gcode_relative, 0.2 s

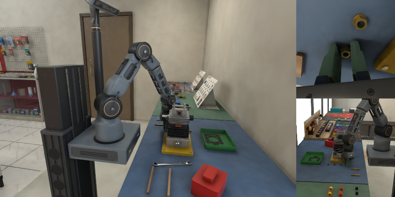R 342 252 18, 1 0 -100, 51 -86 1, 19. Base. Camera 382 -715 456, -16 96 -25, 99 17 1

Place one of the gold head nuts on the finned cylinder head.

G91 G1 X0.0 Y0.0 Z0.0 A0.0 B0.0 C0.0 S0.0
